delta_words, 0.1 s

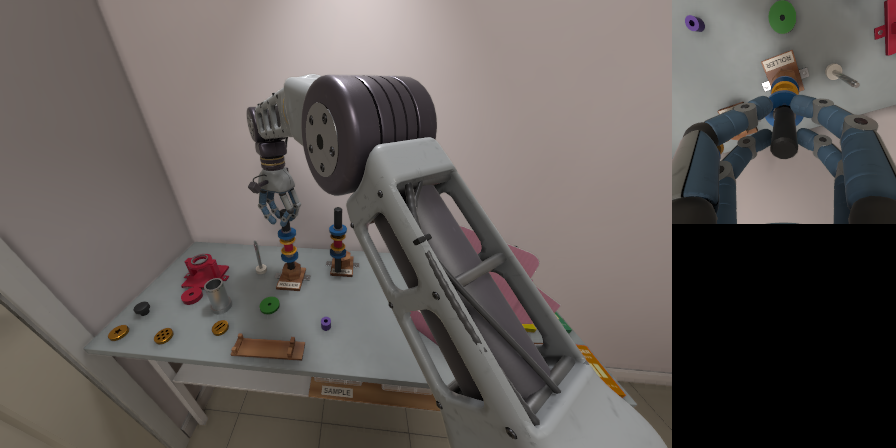R -158 331 572, 1 100 -1, -92 1 40, 16, tips 18 -17 145, 18 14 145, -18 19 146, -18 -18 147. Base. Camera 1360, 0 52 85, 100 0 0

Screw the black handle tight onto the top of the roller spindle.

R left 8 down 1 away 5 tipaway 1 cw 30 close 16t500528485i500464476m500458473r500543473 B500500500
